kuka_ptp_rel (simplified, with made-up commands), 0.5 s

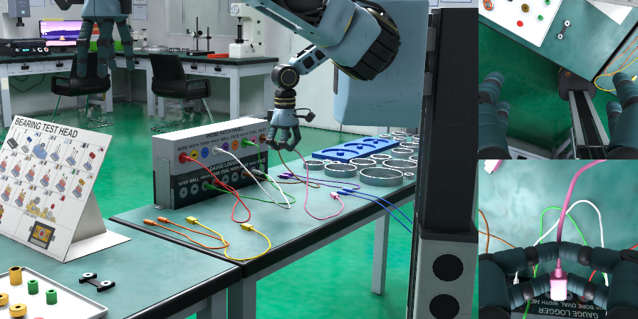R joints 37 108 -71 127 82 -56 -46, 280 -425 144, -1 1 -100, 33 94 0, 0, tips 19 -4 107, 19 5 107, -19 13 107, -19 -13 107. L joints 125 38 -111 79 -64 97 -53, 522 226 442, 0 0 -100, 0 -100 0, 112, tips 19 66 131, 19 -66 131, -19 -66 131, -19 66 131. Torso joints 779. Base. Camera 69 1251 538, 19 -95 -24, -98 -20 0

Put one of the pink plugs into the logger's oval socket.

R: PTP_REL {A1 0.32, A2 -19.29, A3 6.09, A4 -17.72, A5 -4.05, A6 -8.86, A7 4.24}
L: PTP_REL {A1 0.10, A2 0.10, A3 0.02, A4 0.22, A5 0.01, A6 0.01, A7 0.12}
